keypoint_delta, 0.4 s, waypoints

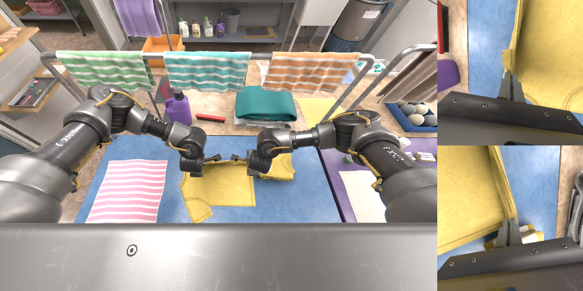R 147 725 351, 1 91 41, 1 -41 91, 3. L -86 685 330, 0 91 41, -1 41 -91, 3. Base. Head 0 58. Camera 1627, 0 85 53, 100 0 0

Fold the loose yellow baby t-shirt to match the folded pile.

R499510480500487532500486521 L500522455501487532501486522 B500500500 E500500
